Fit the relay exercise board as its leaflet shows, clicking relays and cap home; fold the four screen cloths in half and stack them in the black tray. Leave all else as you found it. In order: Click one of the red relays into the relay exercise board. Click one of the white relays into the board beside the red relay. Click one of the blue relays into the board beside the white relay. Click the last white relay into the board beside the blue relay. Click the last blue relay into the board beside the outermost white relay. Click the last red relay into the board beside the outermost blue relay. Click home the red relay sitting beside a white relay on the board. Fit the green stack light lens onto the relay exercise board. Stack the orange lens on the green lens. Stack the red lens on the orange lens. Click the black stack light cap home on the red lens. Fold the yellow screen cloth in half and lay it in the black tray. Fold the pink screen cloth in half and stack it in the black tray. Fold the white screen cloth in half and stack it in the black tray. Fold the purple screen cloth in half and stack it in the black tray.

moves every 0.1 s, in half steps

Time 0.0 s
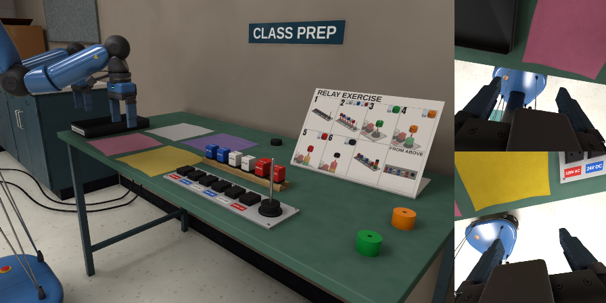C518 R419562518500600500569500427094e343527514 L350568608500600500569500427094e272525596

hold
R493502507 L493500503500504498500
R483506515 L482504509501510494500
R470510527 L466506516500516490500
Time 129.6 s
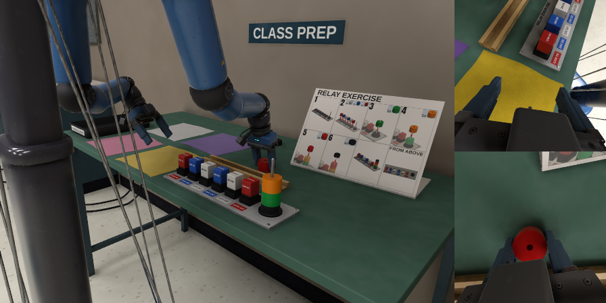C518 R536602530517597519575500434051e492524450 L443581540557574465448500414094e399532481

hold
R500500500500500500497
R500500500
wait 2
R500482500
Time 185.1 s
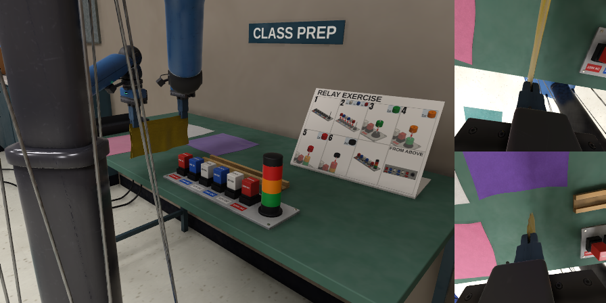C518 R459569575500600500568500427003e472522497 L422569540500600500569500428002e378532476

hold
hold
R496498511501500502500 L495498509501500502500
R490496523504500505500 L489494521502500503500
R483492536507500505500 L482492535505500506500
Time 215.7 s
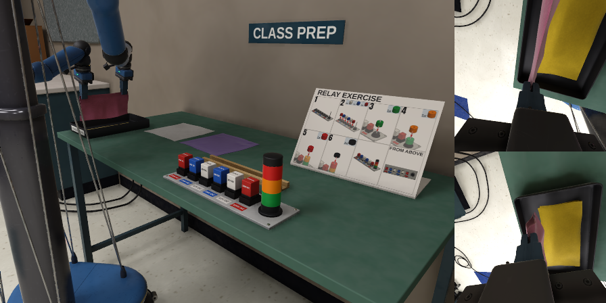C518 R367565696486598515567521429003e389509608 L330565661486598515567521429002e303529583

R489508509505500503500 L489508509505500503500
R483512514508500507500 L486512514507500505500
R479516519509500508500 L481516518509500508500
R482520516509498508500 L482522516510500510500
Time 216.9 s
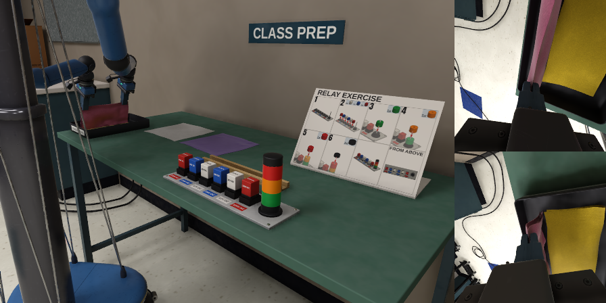C518 R366578696474592528564538433003e392516601 L329578661474592528564538433002e302531577

R516524482505500503500 L516524482505500503500
R518524484504500505500 L516524482505500503500
R516524482504500505500 L516524482504500505500
R516522482505500503500 L516522482504500505500
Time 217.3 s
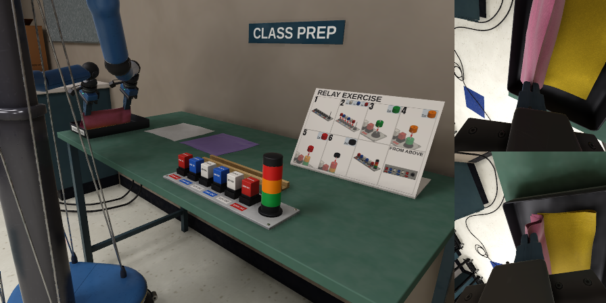C518 R370584692471591531563542434003e395520595 L333584657470590531562543435002e302531574

R516522482505500503500 L518522481
R518524481 L518522481503500500500
R518524481502500503500 L518522481504500502500
R518522481 L518522481
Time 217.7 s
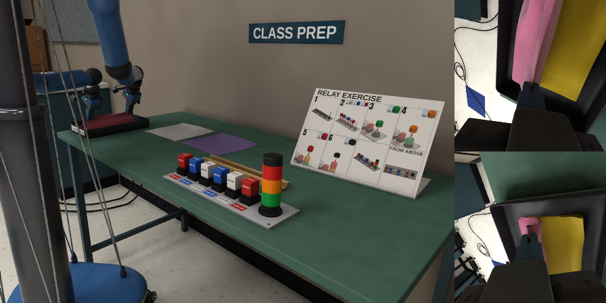C518 R374589688469589533561545436003e397523590 L337589653469589533562545436002e303531573

R518522481501500502500 L518522481501502502500
R518522481502500503500 L518522481502502503500
R518522481 L518522481502500503500
R518522481504502502500 L518522481502500503500
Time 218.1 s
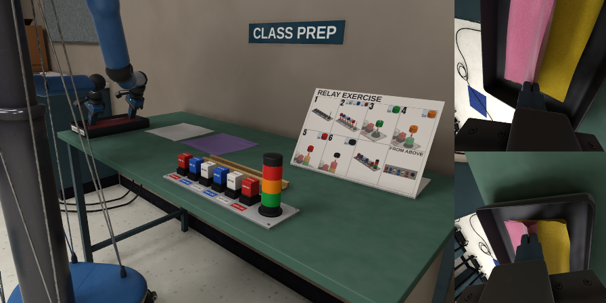C518 R378594684467588534561547436003e398525586 L341594648467588535560548436002e304531572

R518522481504500502500 L518522481
R519520480502500503500 L518520481503500500500
R519518480 L519518480
R516514482 L516514482501500502500
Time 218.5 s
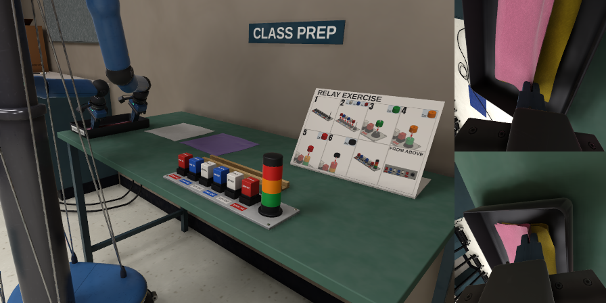C518 R382599679466587536560550437003e400527581 L345599644466587536560550437002e305531572

R511508489 L513508487
R506504495 L505504493
hold
hold
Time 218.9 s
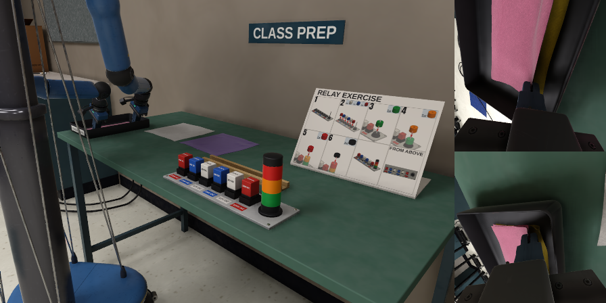C518 R384600678466587536560550437003e400527580 L346600642466587537559550437002e306531572

R499498498
hold
hold
R498498501500500500519 L500498500500500500519
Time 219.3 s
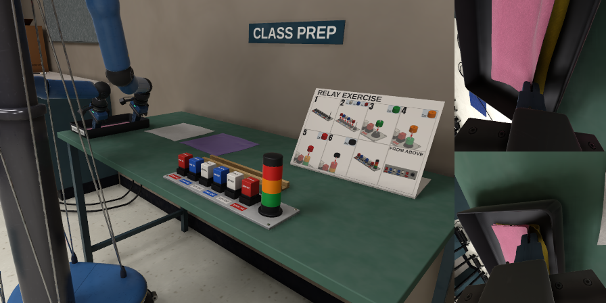C518 R384600678466587536560550437003e400527580 L346600642466587537559550437002e306531572

R498498504 L497496502
R495496507 L494494505
R493492508 L492494506
R497490502 L495492504
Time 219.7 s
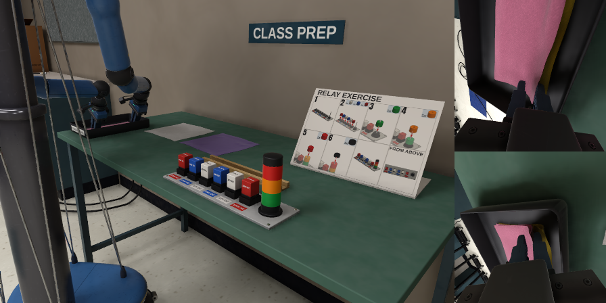C518 R383599679466587536560550437021e400527581 L345599643466587536559550437021e305531572

R502486496 L502488499
R507480492 L507480492
R511474489500500500507 L510472487500500500507
R513466484 L515466483
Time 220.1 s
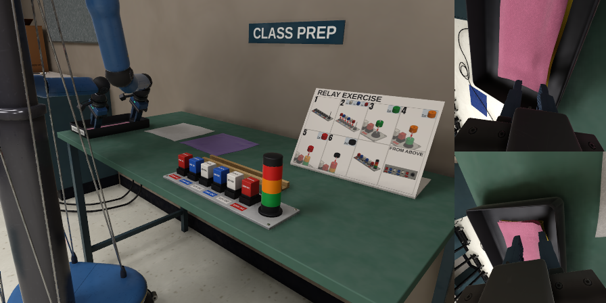C518 R385594677466587536560550437029e400528578 L347594642466587536559550437028e305531571

R515458483500500500506 L518458484500500500506
R513452484 L514450486
R511450489 L510450490
R505468493 L505468493
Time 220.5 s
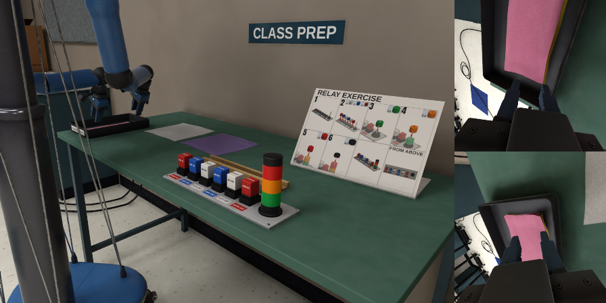C518 R387583674466587536559550437035e401529573 L350584639466587537559550437034e305531570

hold
hold
hold
R509492505499500498500 L509492505499498498500
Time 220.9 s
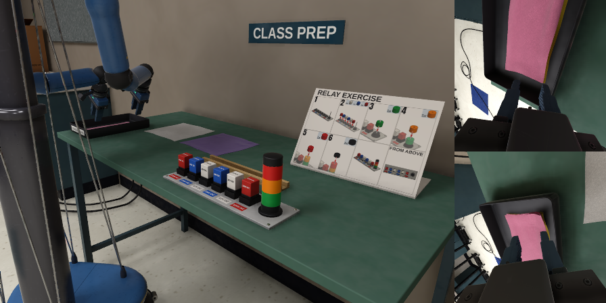C518 R387583674466587536560549437035e401529573 L350583639466587536560550437034e305531570

R521484511496498495503 L521484511495498497503
R534476517492498493500 L534476517492500493500
R542470521491500492505 L542470521491500492505
R545466525490500490500 L546466522490498490500
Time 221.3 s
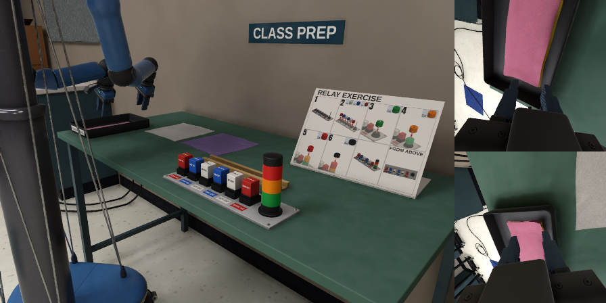C518 R395577678471590531563543435040e403527580 L358577643471590531563543435039e311530575

R544466524490498490500 L549466523490498490500
R544464524490498490500 L546466522490500490500
R544466524490500490503 L545464521491500489503
R544464524491500489500 L545464521490498490500
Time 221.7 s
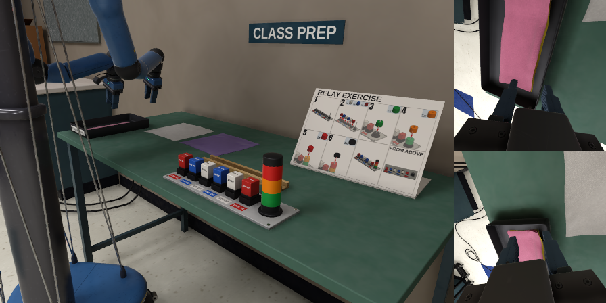C518 R405570684477594523566533432043e405522590 L368570648478595524566533432042e319526582

R545464521491498489500 L547466521490498490500
R546466522490498490500 L547466521491500492500
R544466524490500490504 L546464522493500491505
R544464524490500490500 L546464522491498489500
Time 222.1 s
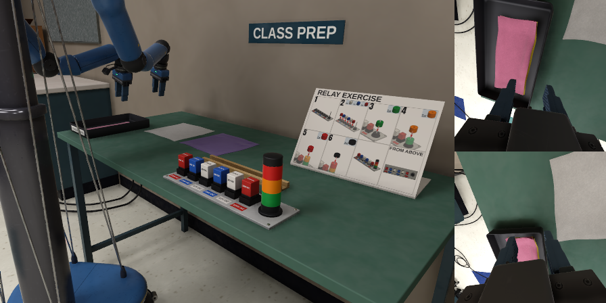C518 R415562689484597516569523431047e409516600 L378562653484597517568523431047e327520590

R546464522490500490500 L546464522490498490500
R543464522490498490500 L546464522490500490500
R543464522490498490505 L547464521490500490504
R546464522491500489500 L546464520490500490500
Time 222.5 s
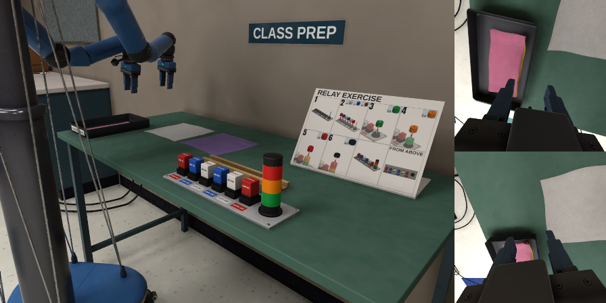C518 R425554694491599508571512430052e412507610 L389554657491599509570513430051e335512599

R546464522493500491500 L546464522491498489500
R543464522491498492500 L546464522491498489500
R543464522490498490500 L545466521490500490500
R535472518493500491500 L536472517491500492500
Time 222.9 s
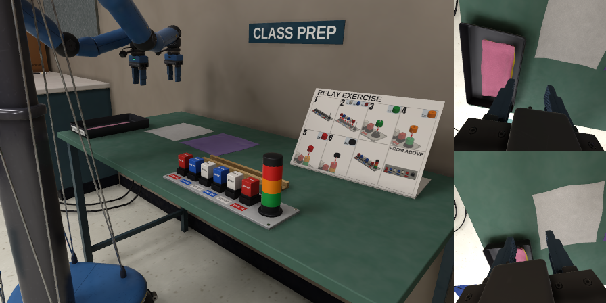C518 R435547699498600501572502430052e416496619 L399547662498600501571502430051e342502607

R526480513495500494503 L524478511495500494503
R512488506 L512488506
hold
hold
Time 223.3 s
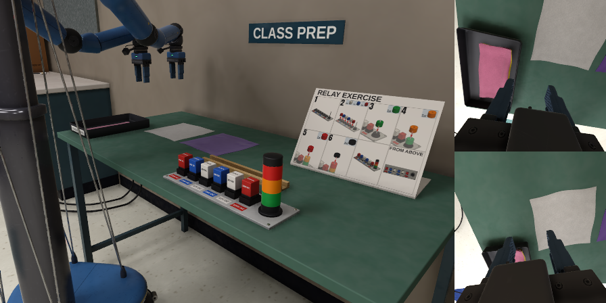C518 R437545700500600500572500430055e418491623 L401545664500600500571500430054e344498609

hold
hold
hold
B500499500
B497495500
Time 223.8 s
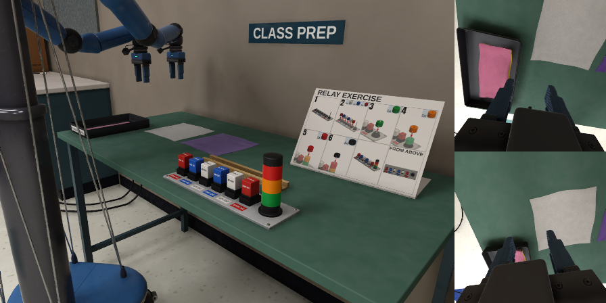C518 R437545700500600500572500430055e418491623 L401545663500600500571500430054e344498609

B492487500
B487478500
B483471500
B479467500
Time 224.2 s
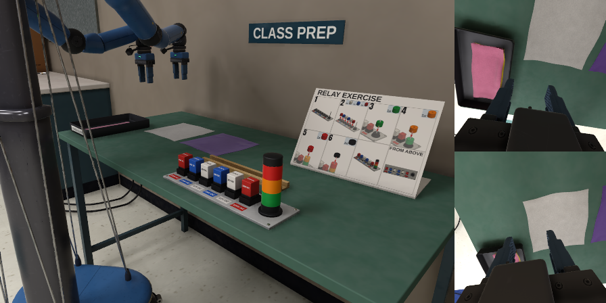C518 R444545695500600500572499430055e426491617 L408545658500600500571499430054e352498603

L508498494 B478465500
B480466500
B483471500
B487478500
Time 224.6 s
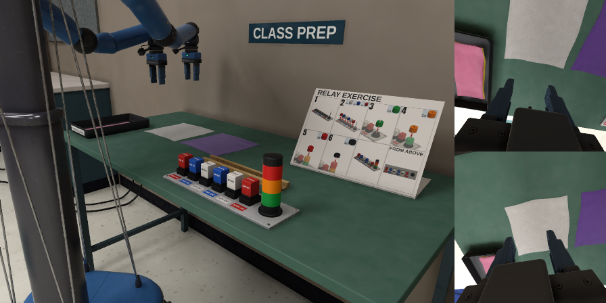C518 R459545683500600500572501430055e439491606 L424545646500600500571500430054e365498593

B492486501
hold
hold
hold
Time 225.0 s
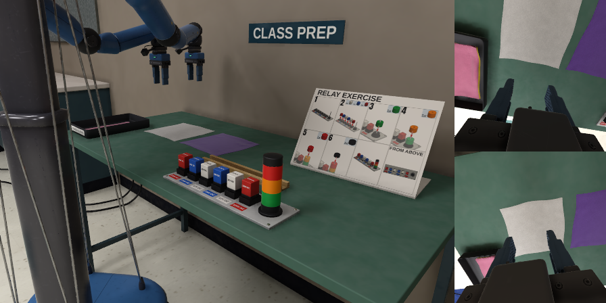C518 R462545681500600500572500430055e442491604 L426545644500600500571500430054e369498590

hold
hold
hold
R503500498 L503500498
